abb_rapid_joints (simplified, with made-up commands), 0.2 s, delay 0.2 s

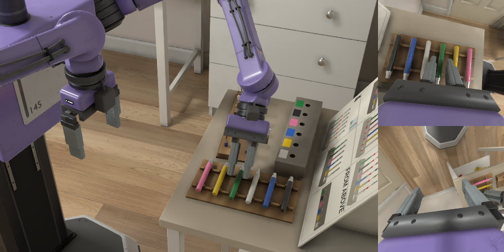R joints 135 43 77 125 94 106 -136, 333 -100 236, 0 0 -100, 0 100 0, 94. L joints 122 47 37 104 -21 -36 123, 524 135 44, 14 -63 -77, -98 -22 0, 25. Torso joints 644. Base. Camera 874 -639 856, -41 66 -63, 85 52 -1
T_ROB_R: MoveAbsJ [135.1,42.8,77.5,125.0,93.7,106.4,-136.0], v10, fine, tool0;
T_ROB_R: g_MoveTo 94.0;
T_ROB_L: MoveAbsJ [121.6,46.6,37.5,104.5,-20.8,-36.3,122.8], v10, fine, tool0;
T_ROB_L: g_MoveTo 24.6;
Set_torso [643.9];
Set_base [0.0,0.0,0.0];

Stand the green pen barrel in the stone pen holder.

T_ROB_R: MoveAbsJ [135.0,42.8,77.5,125.1,93.7,106.2,-135.8], v10, fine, tool0;
T_ROB_L: MoveAbsJ [118.1,46.5,38.4,103.7,-22.6,-34.1,121.6], v80, fine, tool0;
Set_torso [645.0];
